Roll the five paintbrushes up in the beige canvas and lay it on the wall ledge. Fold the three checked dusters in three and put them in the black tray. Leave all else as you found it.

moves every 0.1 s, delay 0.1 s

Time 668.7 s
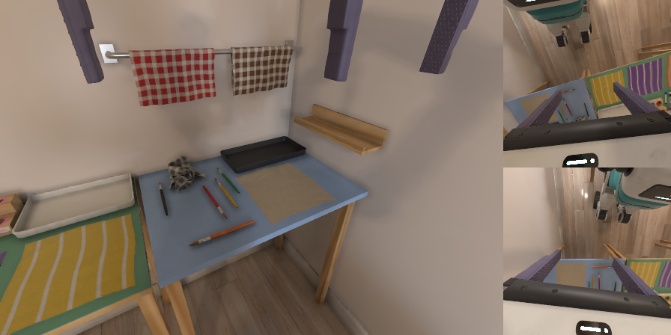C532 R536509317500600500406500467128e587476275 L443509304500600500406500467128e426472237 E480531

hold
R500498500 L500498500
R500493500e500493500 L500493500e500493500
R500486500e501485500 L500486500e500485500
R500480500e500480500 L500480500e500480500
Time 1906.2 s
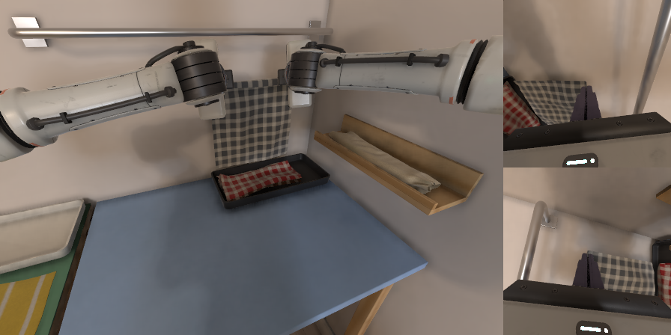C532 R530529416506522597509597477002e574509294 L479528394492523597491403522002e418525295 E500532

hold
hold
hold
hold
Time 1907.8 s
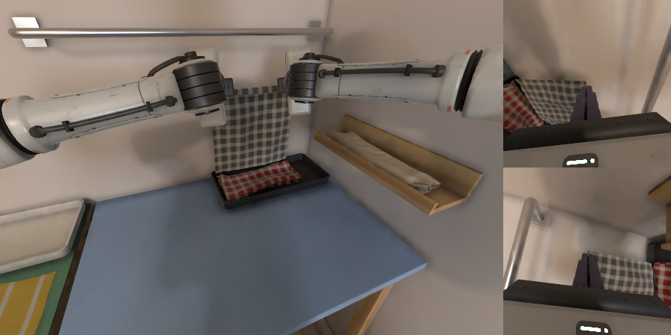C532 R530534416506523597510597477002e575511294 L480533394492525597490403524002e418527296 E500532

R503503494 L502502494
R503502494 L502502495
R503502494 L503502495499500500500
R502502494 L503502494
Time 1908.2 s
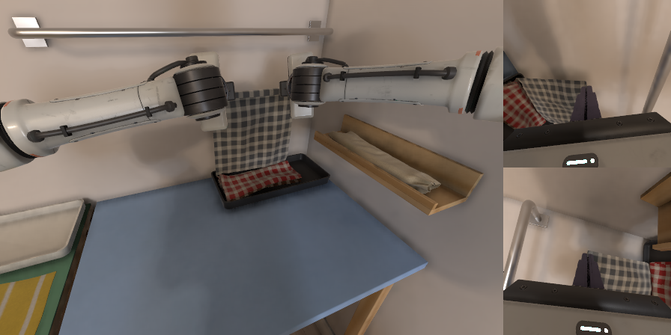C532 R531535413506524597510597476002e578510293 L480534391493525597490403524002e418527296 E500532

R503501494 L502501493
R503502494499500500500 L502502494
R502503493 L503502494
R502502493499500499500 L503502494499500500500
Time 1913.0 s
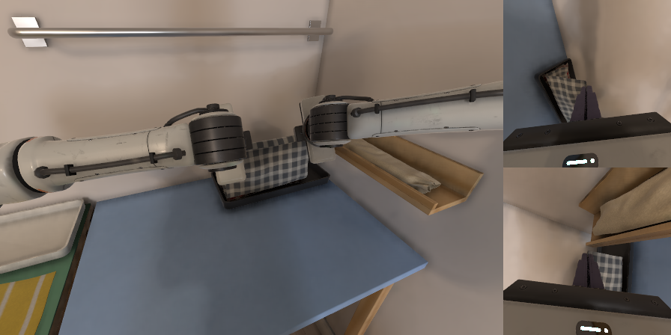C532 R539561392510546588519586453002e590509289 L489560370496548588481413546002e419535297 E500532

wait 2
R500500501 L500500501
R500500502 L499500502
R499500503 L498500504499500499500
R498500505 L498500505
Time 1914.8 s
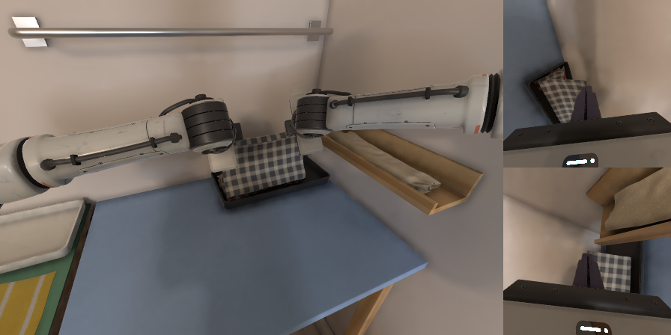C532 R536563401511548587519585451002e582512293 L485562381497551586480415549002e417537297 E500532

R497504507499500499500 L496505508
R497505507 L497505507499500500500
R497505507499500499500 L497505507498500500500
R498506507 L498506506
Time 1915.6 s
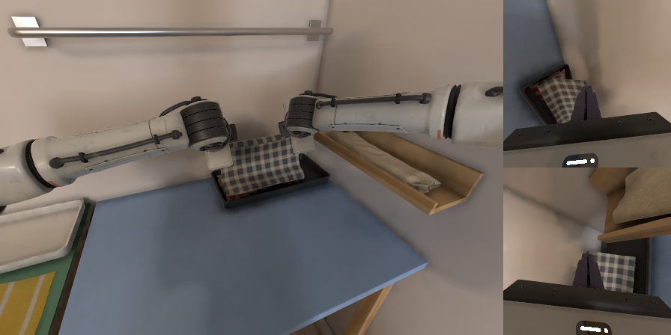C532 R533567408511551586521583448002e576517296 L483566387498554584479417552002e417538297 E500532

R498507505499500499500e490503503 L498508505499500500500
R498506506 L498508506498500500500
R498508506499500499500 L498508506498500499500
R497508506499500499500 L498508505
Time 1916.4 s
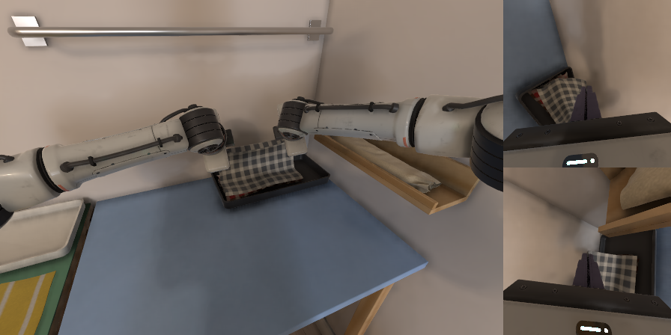C532 R531574413511554583522581445002e569522299 L481573392499557582477420555002e418541297 E500532

R497509505 L498509505
R498509505499500500500 L498509505499500500500
R498509506 L498509505498500499500
R498509506499500499500 L498509505
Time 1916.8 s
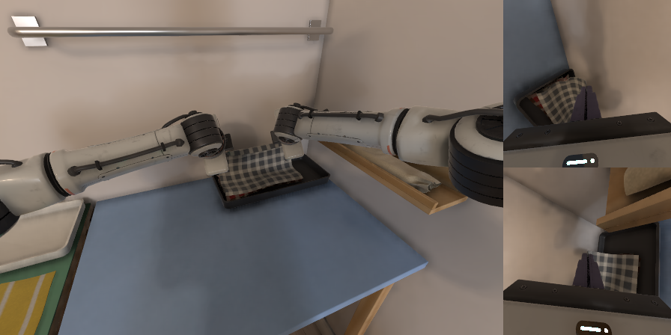C532 R530578415512555583522580444002e565526300 L480577394499558581477421556002e418543297 E500532

R498507505499500499500 L497508506
R497507505 L498507506499500500500
R498506505499500500500 L498506505
R499505505 L498505504499500500500
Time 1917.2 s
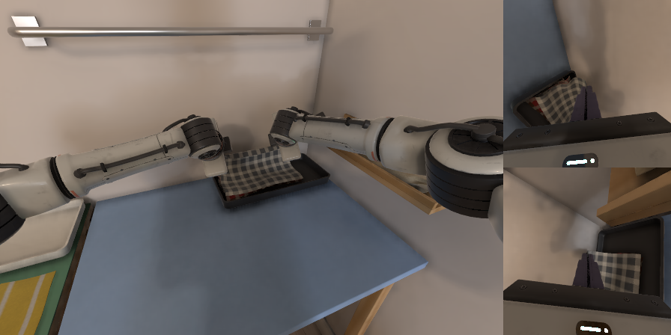C532 R529581418512556582523579443002e561530300 L479581397499560580477422558002e419545297 E500532

R499504503 L498504503
R499502502
hold
R500500500 L500500500
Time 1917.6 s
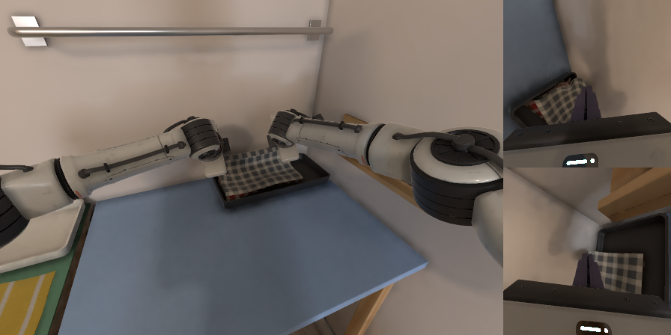C532 R528583419512557581523578442002e558533301 L478583398499560580477422559002e420545297 E500532

hold
hold
R500500500499500499500
R501500499 L500500499499500499500
R501500497 L501499498
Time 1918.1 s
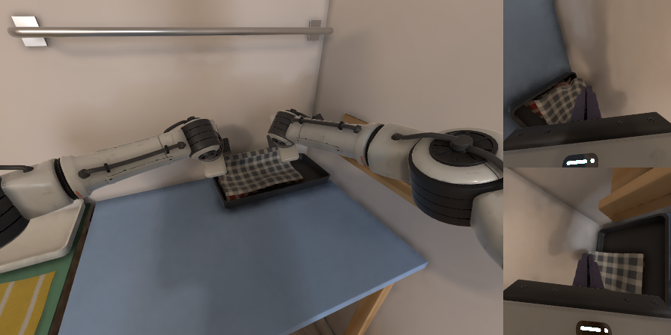C532 R529583419513557581523578442002e558533301 L478583398499560580477422559002e420545297 E500532

R502499496499501499500 L501499497
R502499495498500499500 L502499496499500500500
R501499495498500499500 L501499495498500499500
R503499495498500499500 L502499495498500499500
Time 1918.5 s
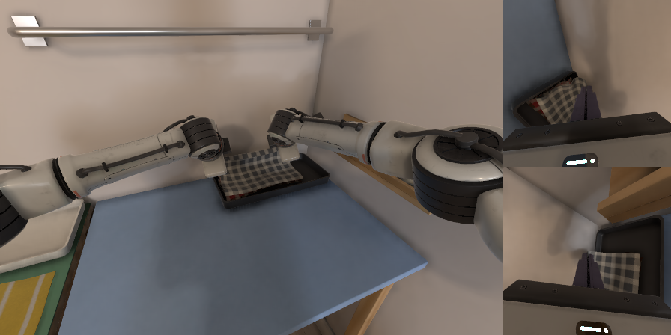C532 R529583418513558580524577440002e559532300 L478583397500561579476423560002e419545297 E500532

R503499494498500499500 L501499496498499500500
R503499494498500500500 L502499495498500500500
R502500495498500499500 L502500495498500499500
R502501495497500499500 L501501495498500499500
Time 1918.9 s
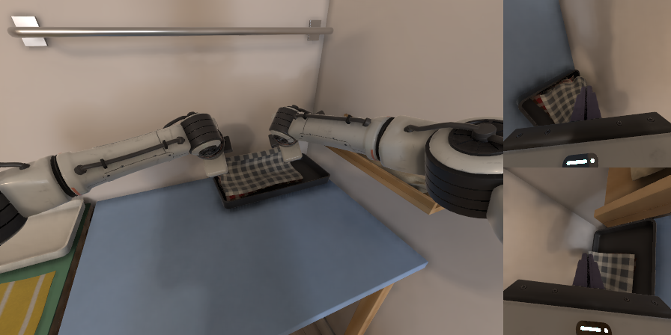C532 R530583415514560579525575438002e562530300 L479582395500564577475425562002e419544297 E500532

R502502494497501499500 L502502494498500499500
R503502494498500499500 L503503494497500499500
R502503494498500499500e502495499 L502504494497500499500e501496499
R503504495497500499500e499495500 L502504495497500499500
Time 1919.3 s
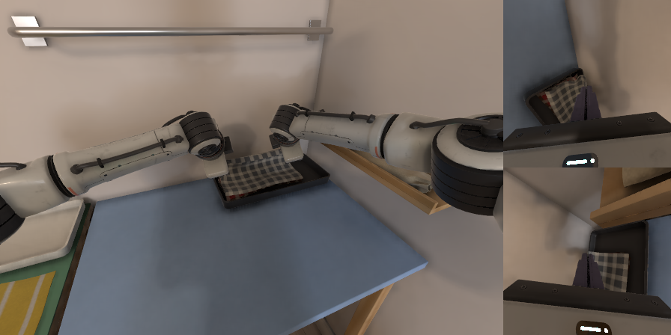C532 R531583413515563576526572436002e563529300 L480583392502566575474428564002e419544297 E500532

R502504494497500499500e501497500 L502503495497500499500
R502504494497500499500 L502503494497500499500
R502504495497500499500 L502504494498500499500
R502504495498500499500 L502505495498500499500
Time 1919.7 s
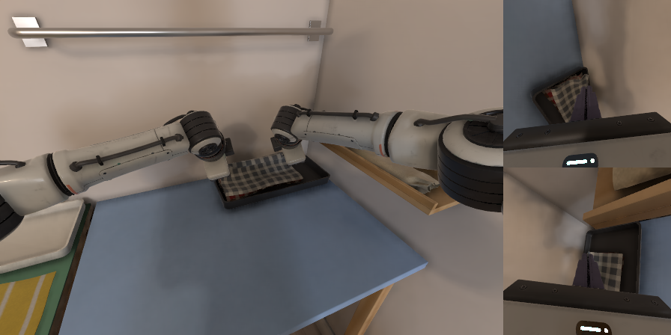C532 R532585410516566574527569433002e564527300 L481585390503569572473431567002e419544297 E500532

R502505495498500499500 L502505495498500499500
R503505496498500499500 L503505495498500499500
R502505496 L502506496498500499500
R502506496498500499500 L502506496498500499500
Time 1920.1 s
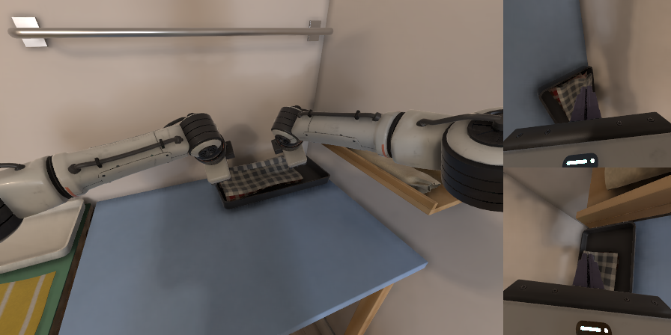C532 R533587408517568572528566431002e565527300 L482587388504571570472433569002e418544297 E500532

R502506496 L502505496
R501505496498500500500 L501505497499500500500
R501504496 L501505497498500500500
R501503498 L501503497
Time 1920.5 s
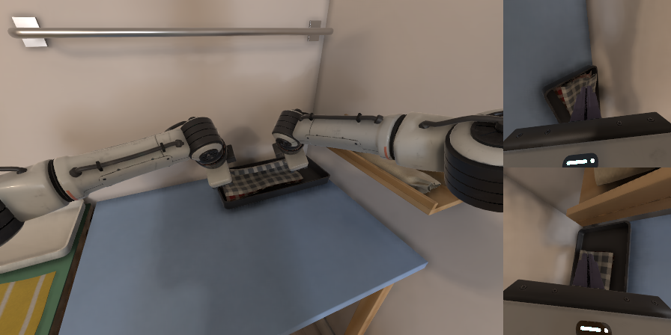C532 R534590406517569570529565429002e566528300 L483589386504572569471435570002e418546297 E500532

R501502499
R500501499499500499500
L500501500
hold
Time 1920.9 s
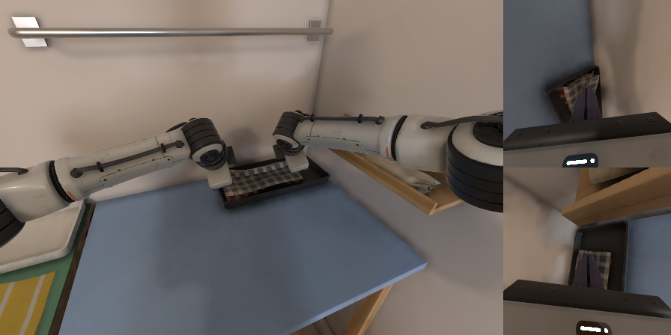C532 R534591406518570569529564429002e566528300 L483590385504573568471436571002e419546297 E500532

hold
hold
hold
R500501500501500500500 L500500499
L500500498501500500500
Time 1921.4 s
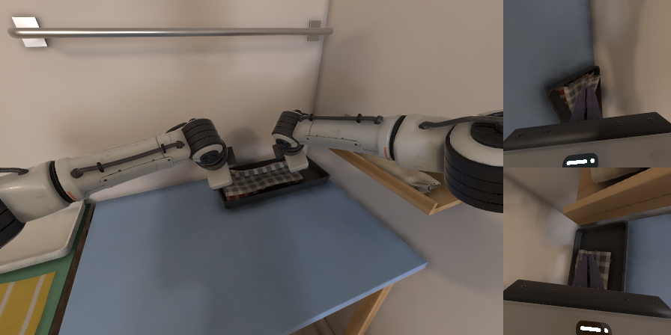C532 R534591406518570569529564429002e566528300 L483590385504573568471436571002e419546297 E500532

R501501499501500501500 L500501498
R501501499501500501500 L501502498501500500500
R501502499502500501500 L502502497
R500502499 L501502497501500501500
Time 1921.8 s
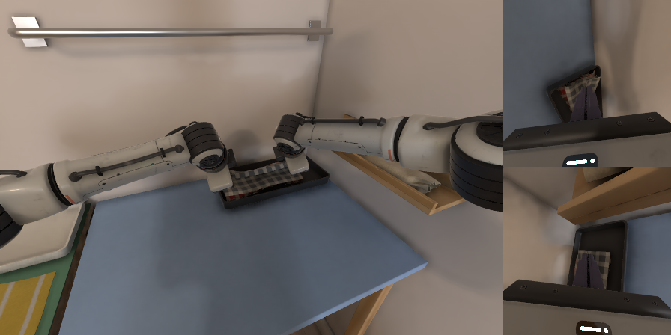C532 R534591405517569571529565430002e567527300 L484591384504572569471435570002e418546297 E500532

R501501499501500501500 L501502497501500501500
R501501498501500501500 L501502497501500500500
R501502498502500500500 L501501497502500500500
L501501497
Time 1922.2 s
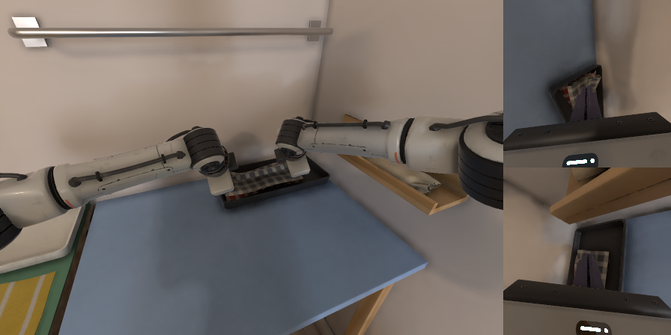C532 R534592405516567572528567431002e569527300 L484591383504571570472433569002e417547296 E500532

R500501499501500501510 L501501498501499501510
R500501500501500501505 L500501499500499501505
R500500500500500500507 L501500499500500500507
R499500501500500500500 L500499501
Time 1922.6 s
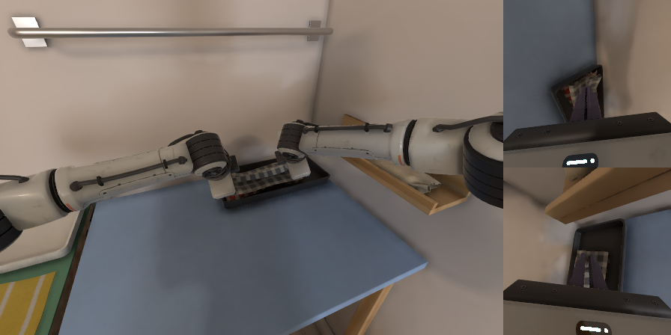C532 R535592404516566574527569433012e570527300 L484592382502570571472432568002e417548296 E500532

R499499502500500500509 L499499502500500500511
R499498502 L499498502
R499497502500500500513 L500498502500500500504
R499497502 L500498502
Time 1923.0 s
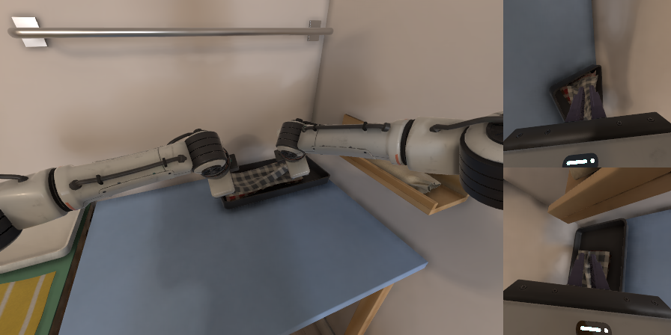C532 R534592405516566573527568432021e570527300 L484591383503570571472432568018e417547296 E500532

R499498502500500500505 L499498501500500500505
R499499502 L499498501
R500498502 L499498501
R500498501
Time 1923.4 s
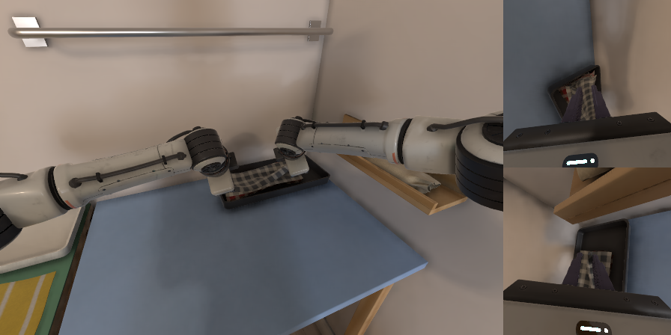C532 R534591406516566573527568432025e569527300 L484590384503570571472432568022e418547297 E500532

R500498499 L500499500
R500498498 L500498499
R500498497 L501497497
R501498496 L501497496
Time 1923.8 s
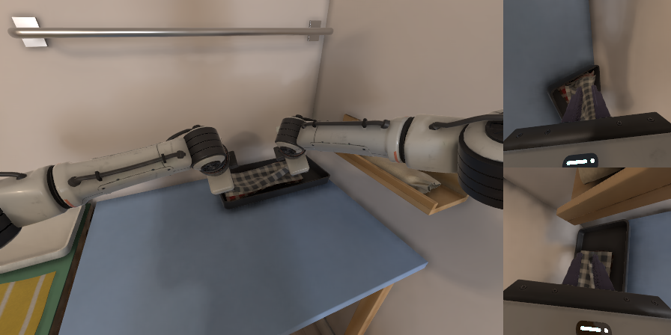C532 R534590406516566573527568432025e569527300 L484590383503570571472432568022e418547297 E500532

R501497495 L501497496
R501497495 L501497496
R500497495 L501497495
R500496495 L501496495
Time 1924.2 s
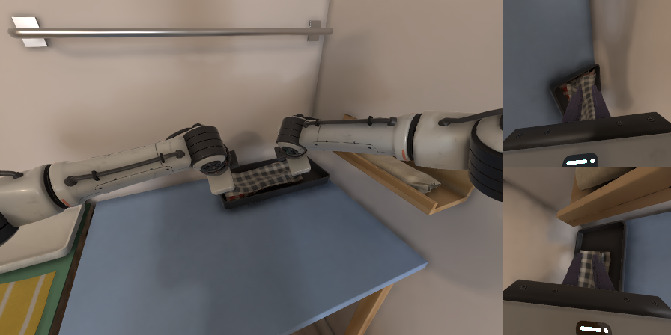C532 R534589403516566573527568432025e571525299 L484588381503570571472432568022e417546296 E500532

R500495494 L501495494
R501493493 L502493493
R501492491 L502491492
R501490490e506488496 L502490490
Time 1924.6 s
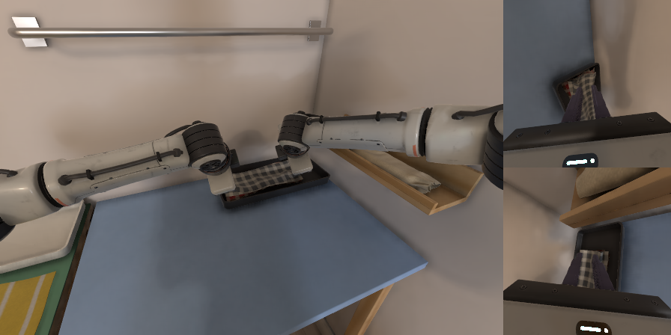C532 R534586400516566573527569433025e573523298 L485586378503570571472432568022e417545296 E500532

R501490490e506487495 L502490489
R501491490 L503490491
R502492491 L502492492
R501494495 L502494494
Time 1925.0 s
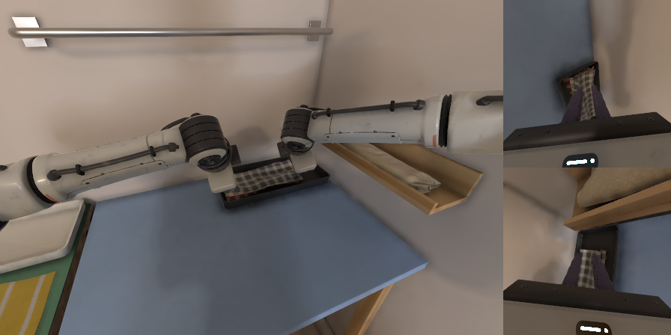C532 R535582396516566573527569433025e576518297 L486581374503570571472432568022e416543296 E500532

R500497497 L501496497
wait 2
R500500500
L500500500
hold
R499498498 L498498498
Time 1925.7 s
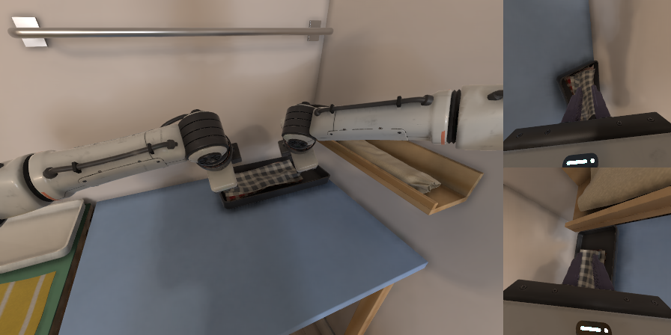C532 R535581395516566573527568432025e577516296 L486580373503570571472432568022e416542296 E500532

R497496495500500500507 L496495495500500500507
R493491490 L492491490
R491488486500500500513 L489489486500500500515
R488486482 L486486483
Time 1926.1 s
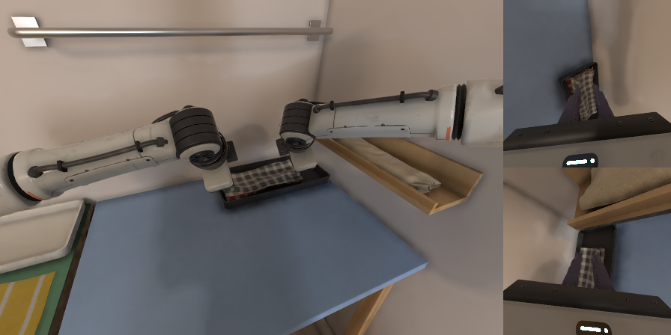C532 R533578392516566573527569433028e577515295 L484577370503570571472432568037e413541295 E500532

R487484480500500500506 L484483481500500500508e481489491
R486484479 L482483480
R485485478500499501509 L481484480499499501509
R483487477499498503500e501486493 L479486480499498503500
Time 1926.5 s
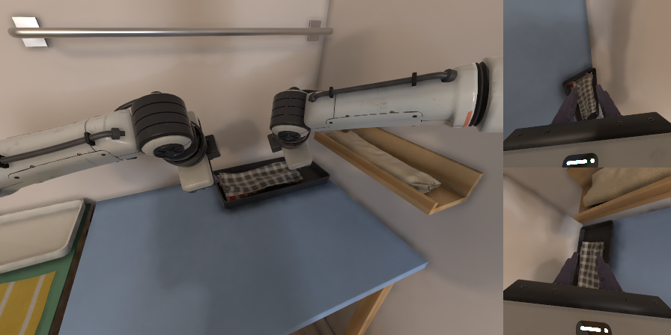C532 R527571383515566574527569433053e578509293 L477570361503570572472432567054e405538291 E500532

R483488476499497503509 L477487479499498504509
R481489474499496504500 L475488479499497504500
R481490473498496505509 L474489479499496504509
R481490473498496505500 L473489479499496504500
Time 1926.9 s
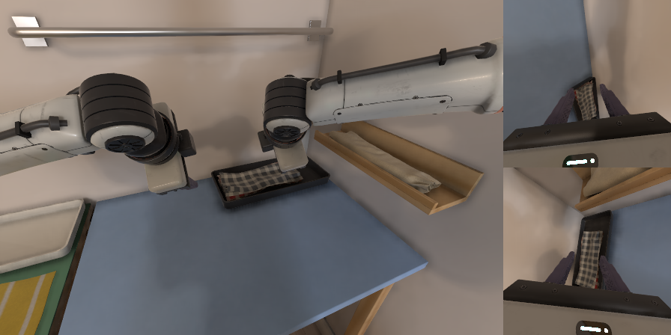C532 R519566371508567574527570434071e579504290 L466564352496570571473431567072e398534287 E500532

R480490473498495505510 L473489479499496504509
R480490474499495505500e504490493 L473489479499496504500
R482491474499495504508 L474489479499496505509
R483491476499496504500 L476491481499496504500
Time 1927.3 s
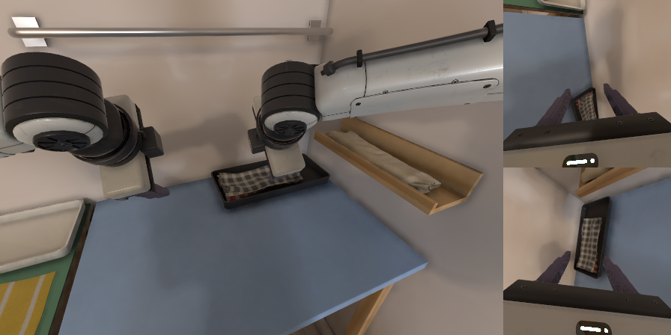C532 R511561359498569573526571434089e582500287 L454559342488570570473430566090e392531281 E500532

R485493480499497504500 L480492484499497503500
R489495486499497503500 L486494489499498503500e493490491
R494497491 L491496493e496490493
R497498496 Le498494496
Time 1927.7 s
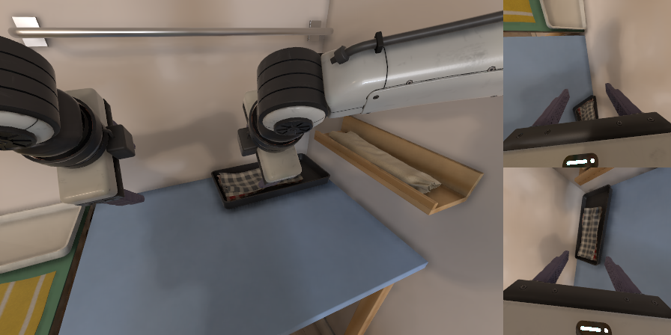C532 R505558351491569572526571435089e583498285 L447556336483570569474429565090e387528277 E500532

hold
L500501500500499500500
L500500500
hold
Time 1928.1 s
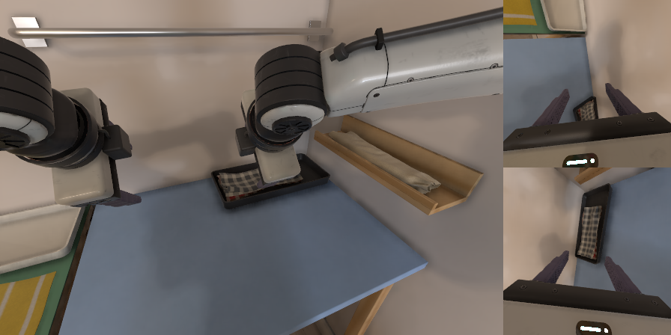C532 R504558351491569571526571435089e582498285 L446556335482570569474429565090e387527275 E500532

hold
hold
hold
hold
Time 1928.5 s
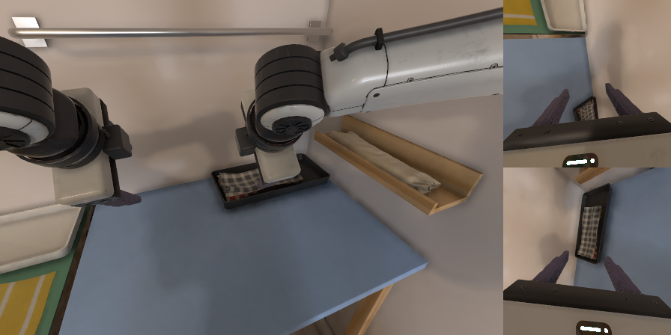C532 R504558351491569571526571435089e583498285 L446556335482570569474429565090e387527276 E500532

hold
hold
hold
hold
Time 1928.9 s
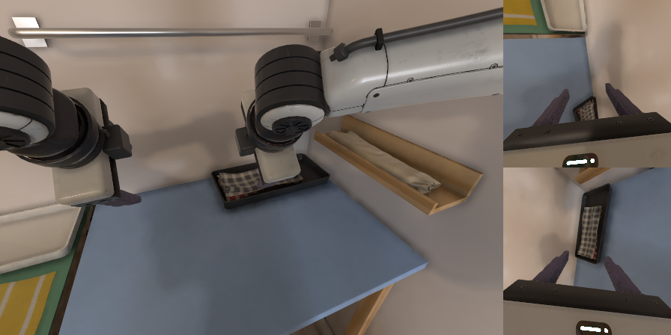C532 R504558351491569571526571435089e583498285 L446556335482570569474429565090e387527276 E500532

done
